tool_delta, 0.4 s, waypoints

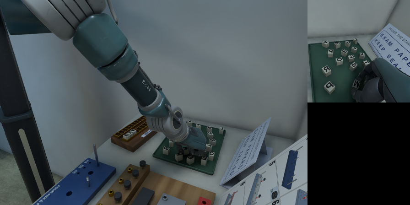R 99 417 532, -10 94 32, 96 1 29, 7, tips 15 31 124, 15 63 125, 6 44 73, -10 40 66, -22 39 59. Base. Camera 439, -1 41 91, 100 2 0

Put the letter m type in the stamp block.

R500500500500500500493t501511497i502489496m500500495r500500495l501501497 B500500500
